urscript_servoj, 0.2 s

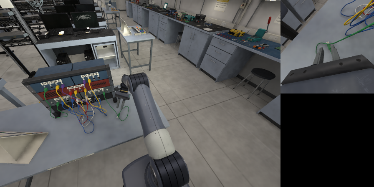R joints 1 73 45 28 98 -145, 566 97 75, -53 46 -71, 65 76 1, 26. Torso joints 525. Base. Head -20 45. Camera 18 125 753, 66 -24 -71, -34 -94 0
servoj([0.0112, 1.2706, 0.7808, 0.4802, 1.7170, -2.5373])
rq_move(196)
set_torso([0.525])
set_base([0.000, 0.000, 0.0000])
set_head([-0.3507, 0.7855])

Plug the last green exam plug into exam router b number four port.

servoj([-0.0215, 1.3155, 0.7341, 0.4481, 1.7411, -2.5798])
set_base([0.000, 0.000, 0.0001])
